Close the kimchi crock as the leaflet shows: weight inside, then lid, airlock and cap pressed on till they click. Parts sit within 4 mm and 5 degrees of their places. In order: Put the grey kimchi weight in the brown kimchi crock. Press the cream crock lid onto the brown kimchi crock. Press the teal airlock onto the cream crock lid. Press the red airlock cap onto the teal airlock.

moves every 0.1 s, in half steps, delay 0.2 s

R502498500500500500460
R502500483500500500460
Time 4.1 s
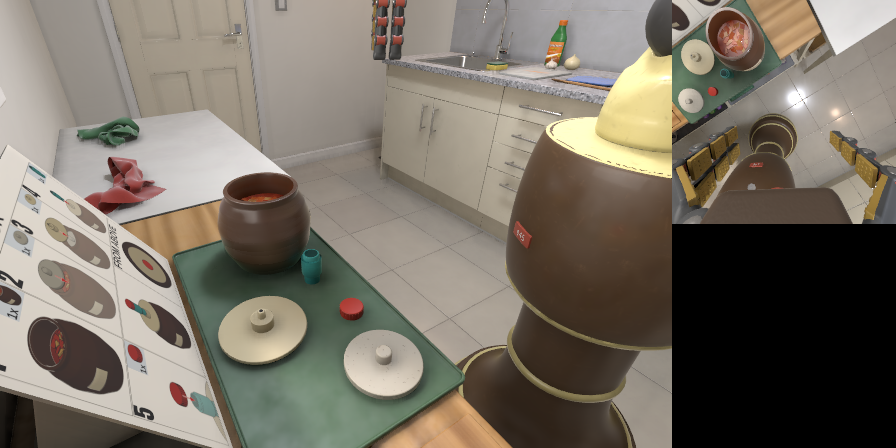C532 R520522431500600500497500600132e607401406

R499502457500500500460
R499510430
R498524412500500500460
R498536403498500500460
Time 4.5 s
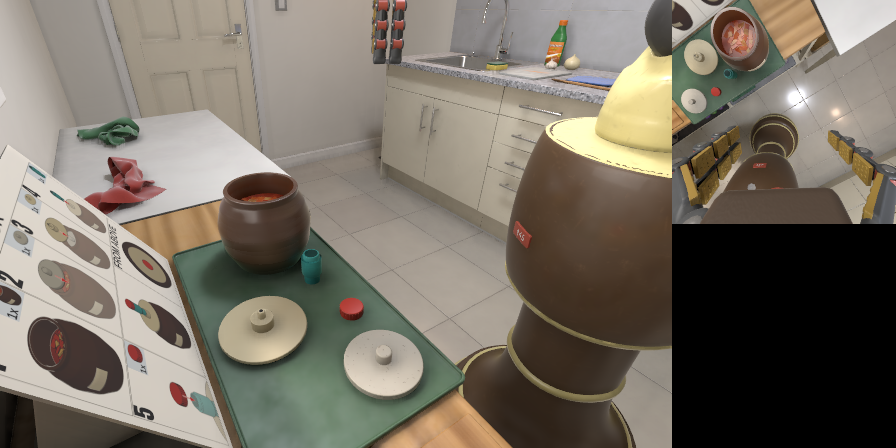C532 R519524423501600501497499600122e607401404

R496544404498500500460
R498550410498500500460
R498556412498500500460
R499558414497500503460
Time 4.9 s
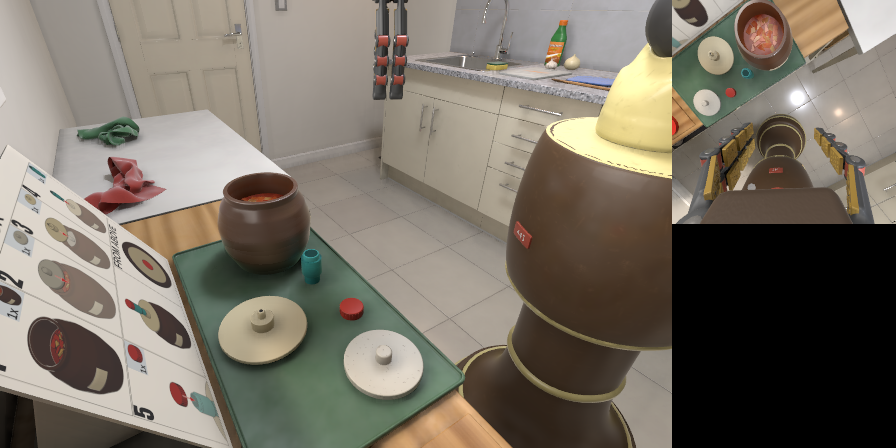C532 R518533402501600501498499600086e603403399

R499562416497498503468
R500564418
R498564418498500500500
R496566420
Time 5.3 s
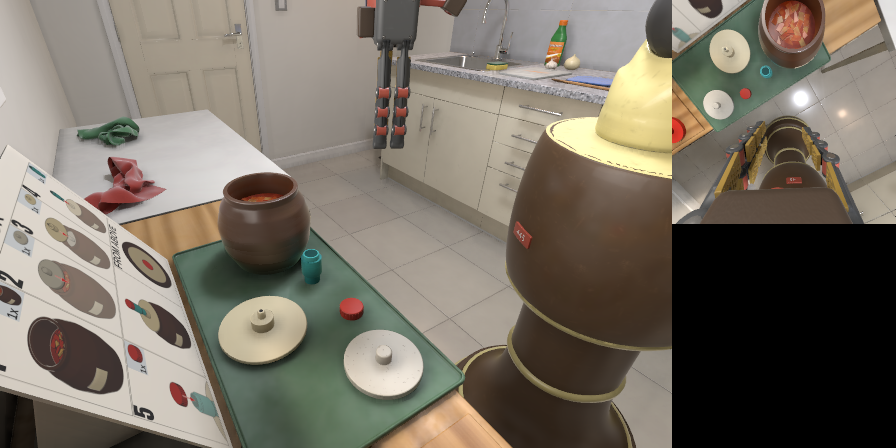C532 R518545386500600501497499600054e597406395

R496566420
R499566422
R499566422
R497566422
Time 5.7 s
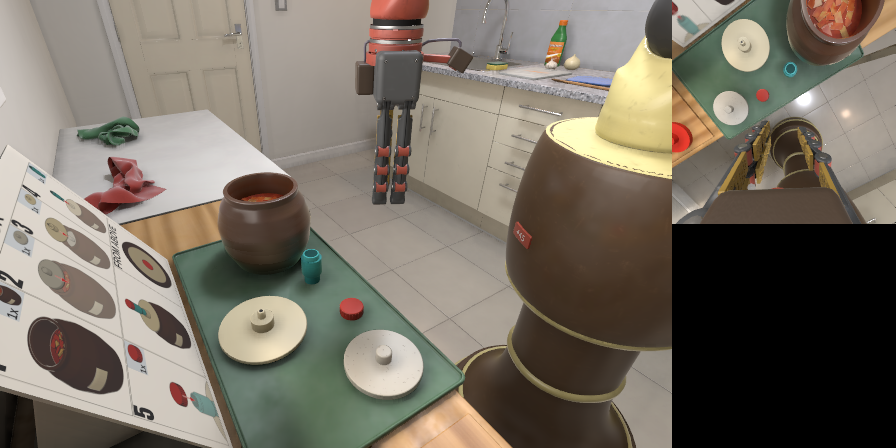C532 R517562366501600502497498600044e583414384

R496566420
R496566419
R498564418
R499558422
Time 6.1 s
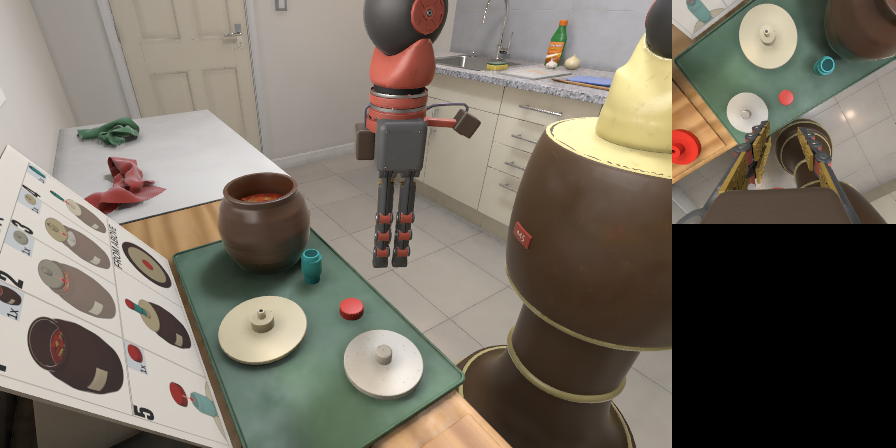C532 R516575351501600501497499600044e576421376

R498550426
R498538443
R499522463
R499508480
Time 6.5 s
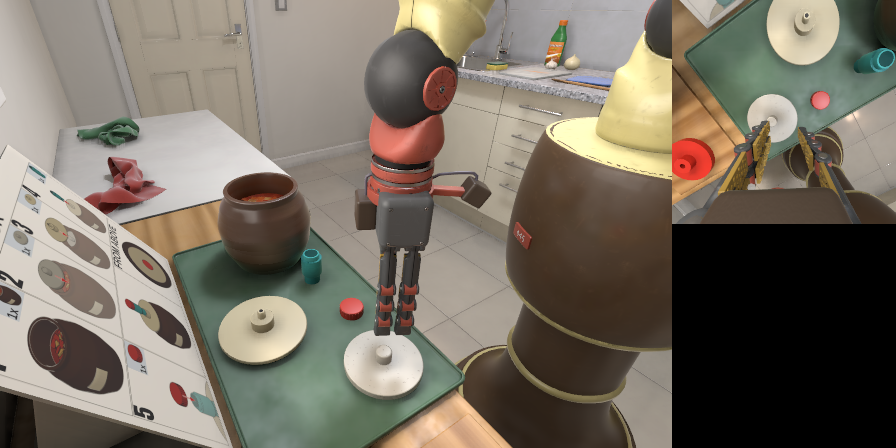C532 R515588334501600502497498600044e569431364

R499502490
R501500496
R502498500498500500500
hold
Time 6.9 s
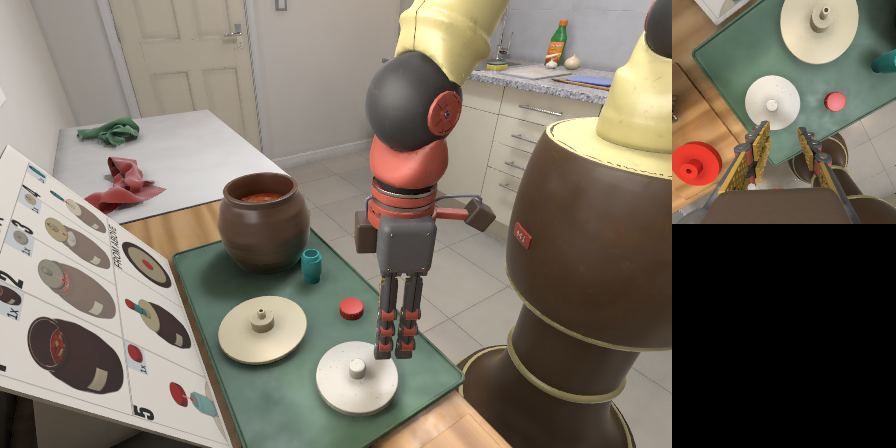C532 R515590329500600501497499600044e567435360

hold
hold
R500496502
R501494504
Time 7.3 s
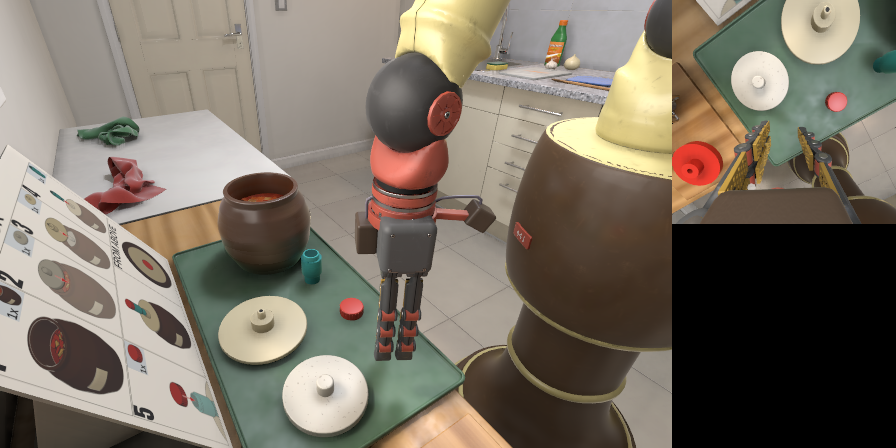C532 R515590329500600500497500600044e567435360

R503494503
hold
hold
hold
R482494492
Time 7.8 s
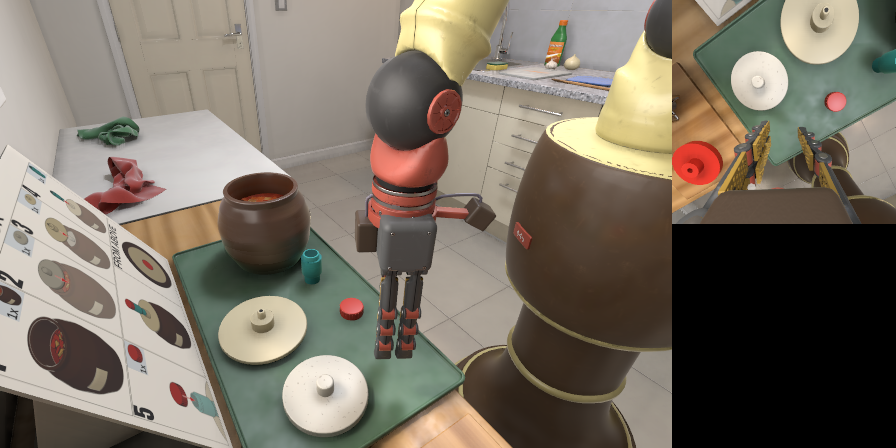C532 R515590330500600500497500600044e567435360

R460494481
R441492470
R433492465
R438490466
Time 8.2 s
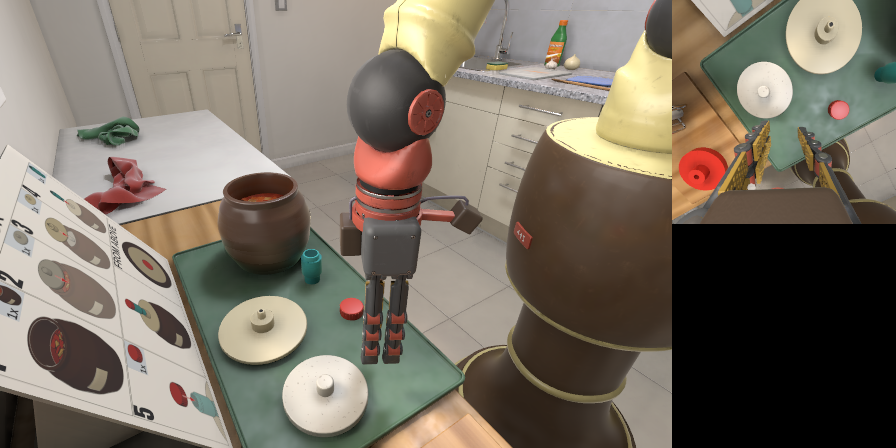C532 R507589326500600500497500600044e564438358

R450494475
R467494484
R482494492
R491494496
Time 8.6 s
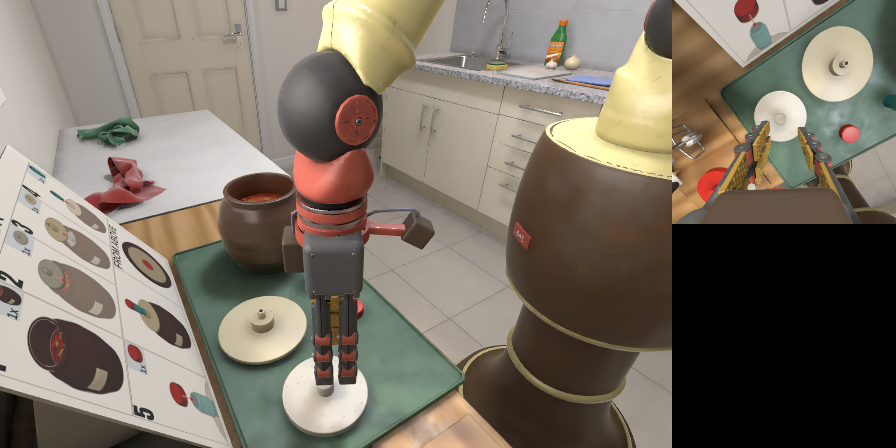C532 R496589319501600500497500600044e559443356

R495496497
hold
hold
hold
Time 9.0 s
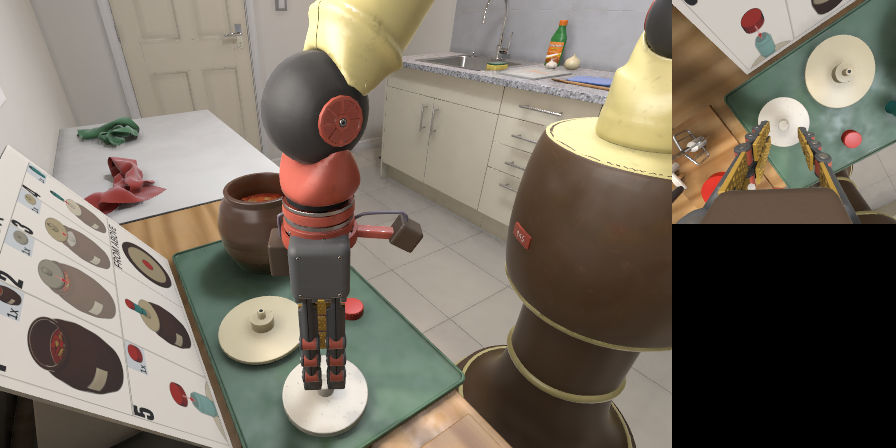C532 R494589318500600500497500600044e558444355

hold
R500510502
R499528502
R501540504
R500540502
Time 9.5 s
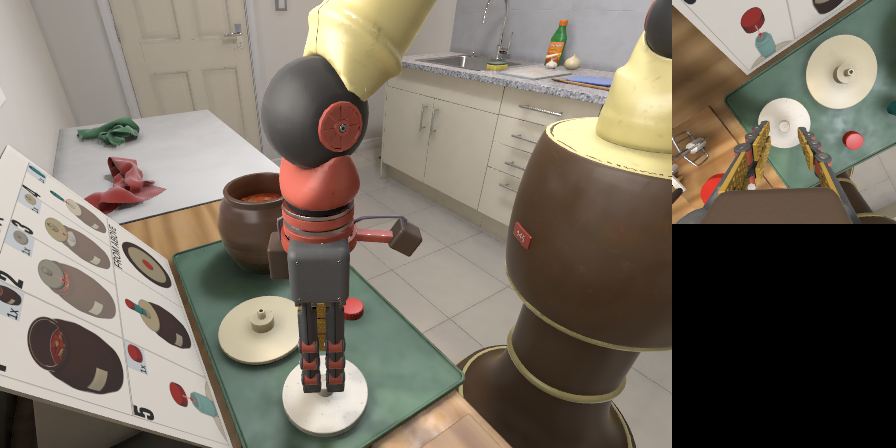C532 R494591318500600500497500600044e558444355

R500532502
R503522503
R502508501
hold
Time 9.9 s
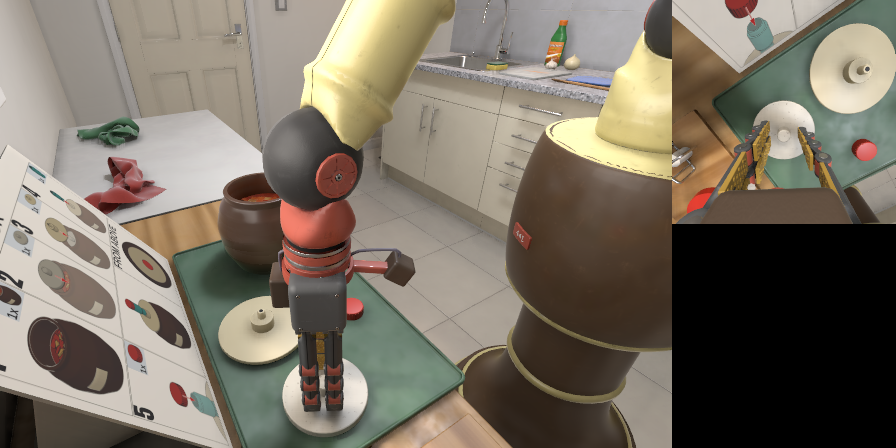C532 R494599319500600500497500600044e554450353

R502498501
R502498501500500500468
hold
hold
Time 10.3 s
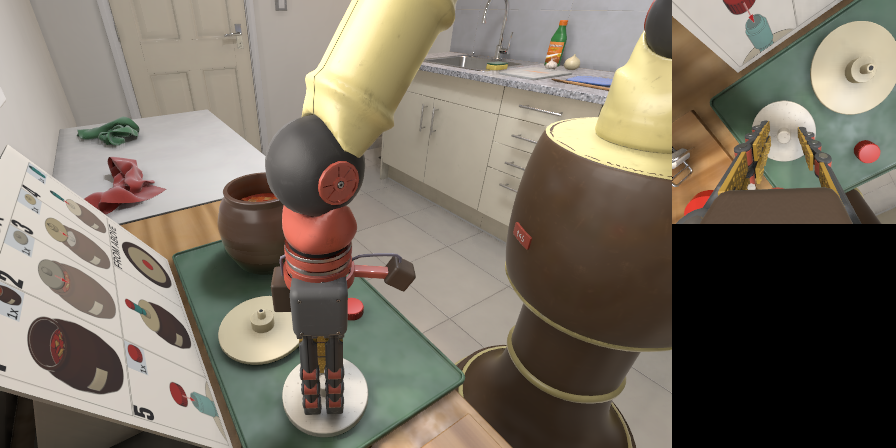C532 R494600318500600500497500600044e554451353

hold
hold
hold
hold
hold
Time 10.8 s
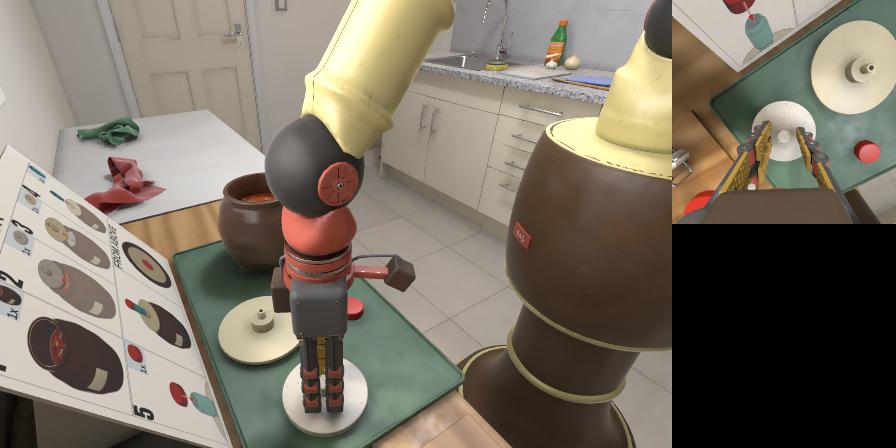C532 R494600318500600500497500600036e554452353

hold
hold
hold
hold
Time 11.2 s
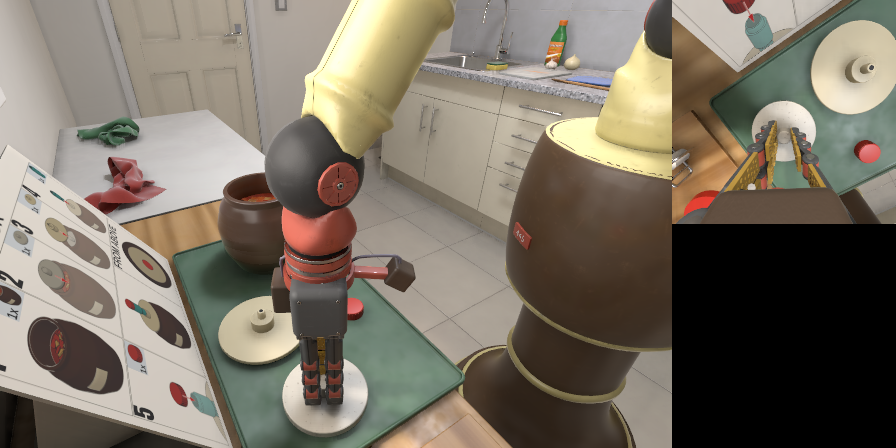C532 R494600318500600500497500600021e554452353

hold
hold
R501470504
R498442509
R489416523
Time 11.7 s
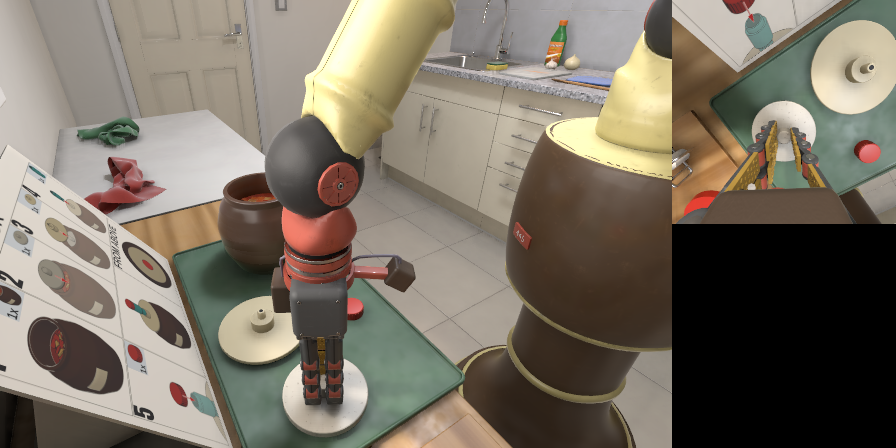C532 R494600318500600500497500600020e554452353

R486408543
R478410559
R472418569500500500500
R468428576
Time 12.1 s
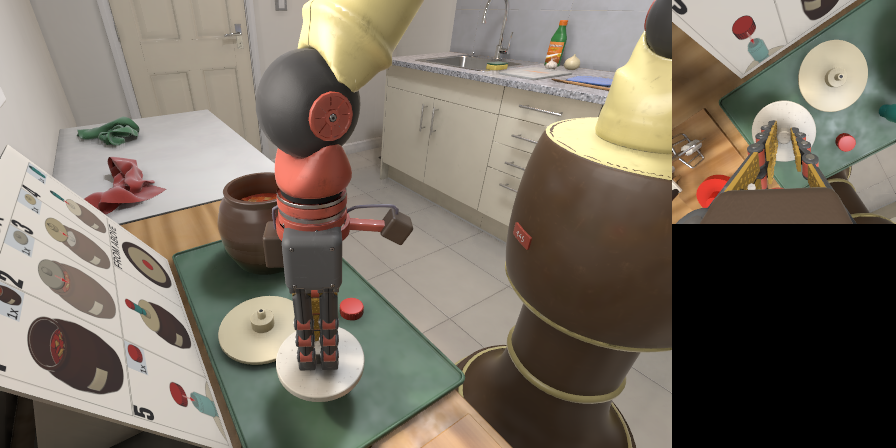C532 R491584325500600500497500600021e559439361

R467432581
R468440585
R466442587
R467448589
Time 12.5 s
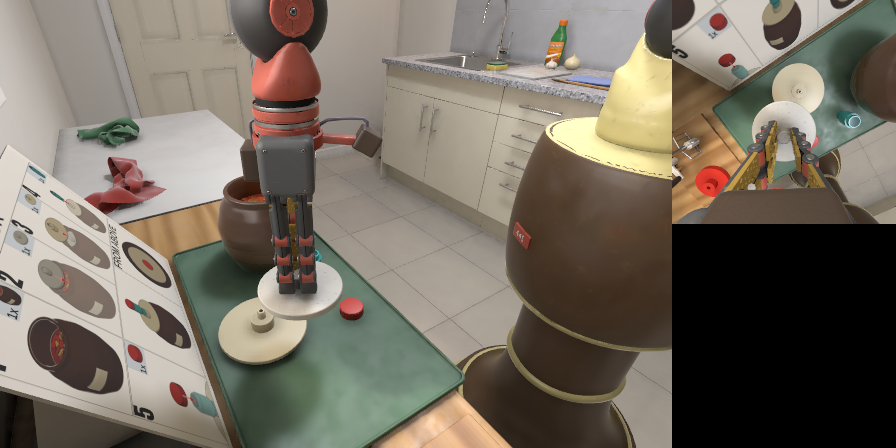C532 R485571339500600499497501600021e560433369

R465452589
R463458592
R462464594
R463472596
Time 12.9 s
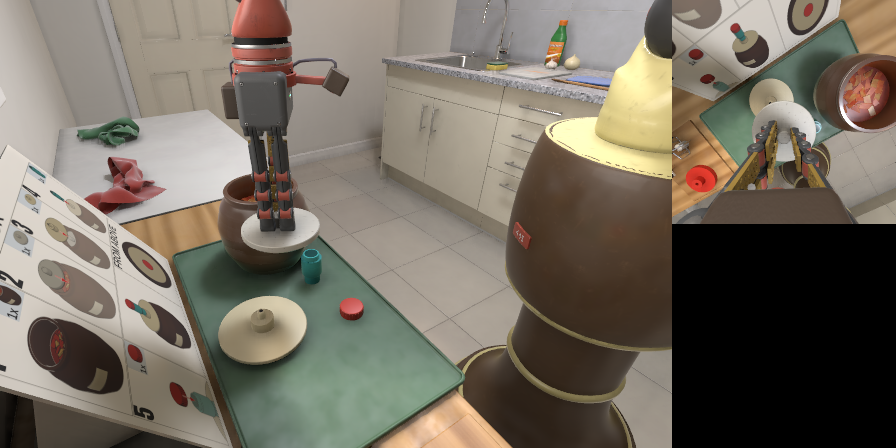C532 R477560360500600499497501600021e560428382

R463480596
R467492589
R470502578
R481508556
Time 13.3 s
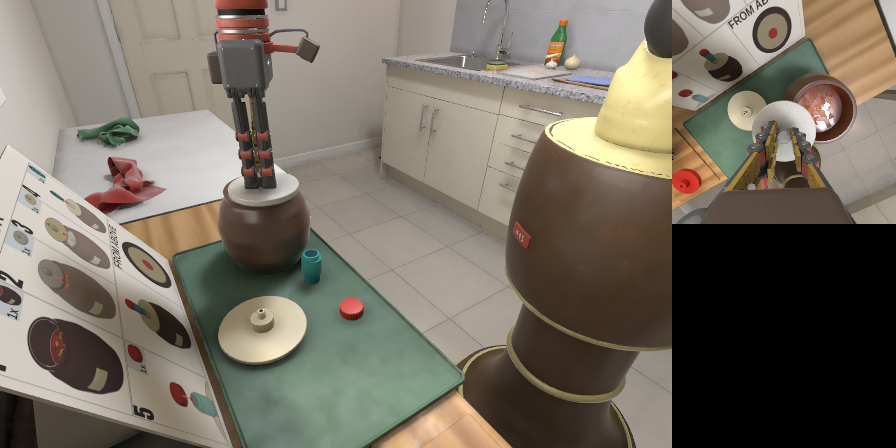C532 R469555377500600499497501600021e557429389

R489506532
R498504515
R500500508
hold
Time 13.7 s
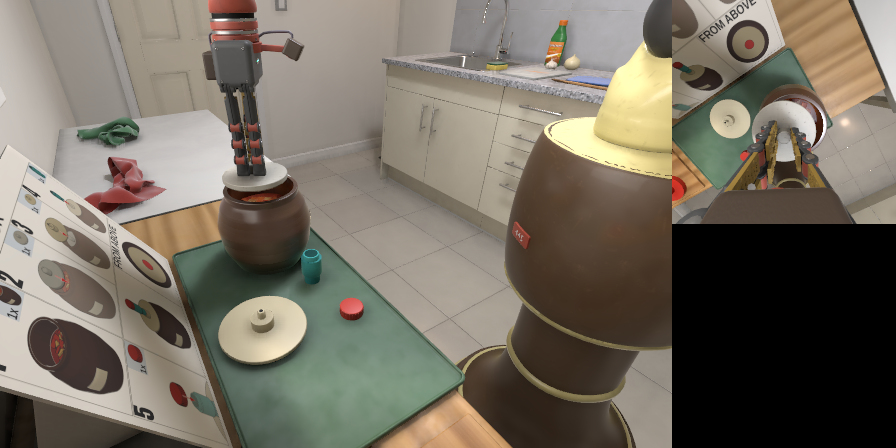C532 R464558390500600500497500600021e553432395

hold
hold
R504504517
R508512531
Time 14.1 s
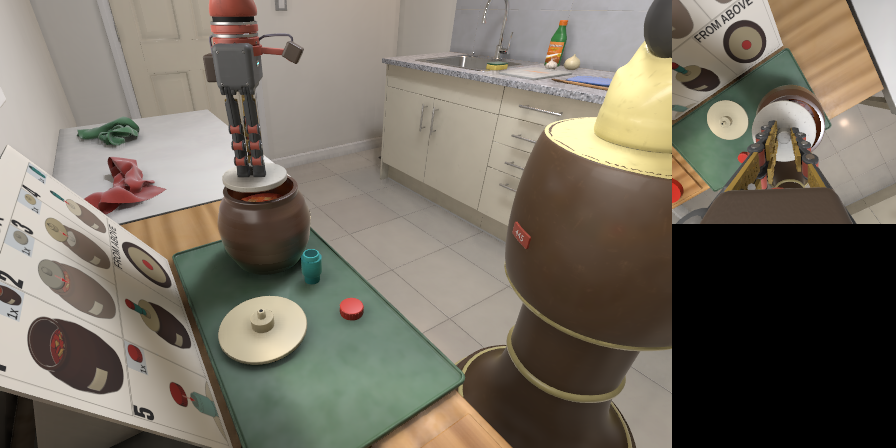C532 R464558391500600500497500600021e553432395

R506514525
R502510510
R502512501
R504514499
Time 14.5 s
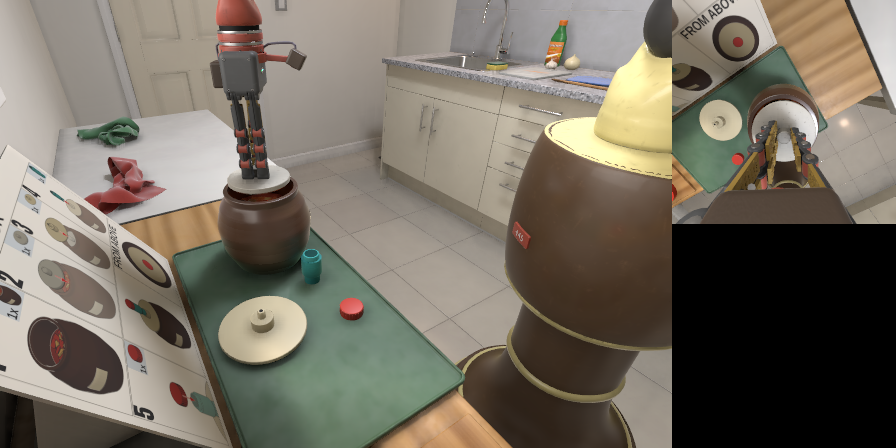C532 R464561395500600500497500600021e553433397

R504518501
R502522501
R502526501
R502524501
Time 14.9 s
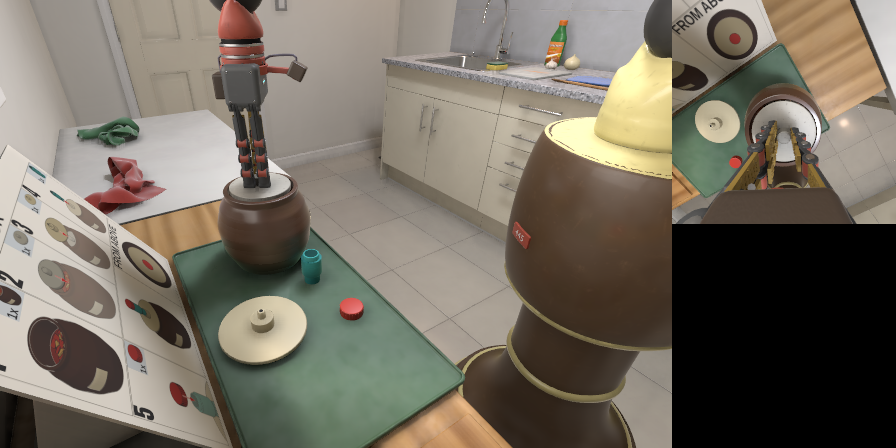C532 R464566395500600500497500600021e551436397

R502520501
R502516501
R502508501
R502500501
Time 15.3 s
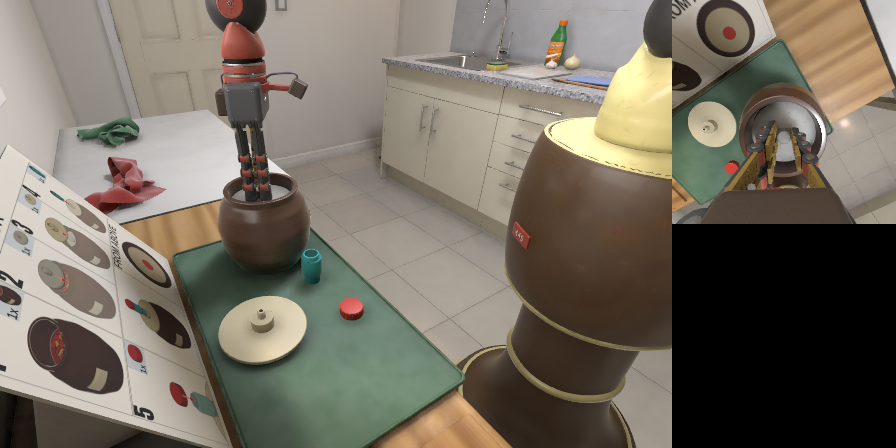C532 R464572395500600500497500600021e549439397

hold
hold
R502500501500500500518
hold
hold
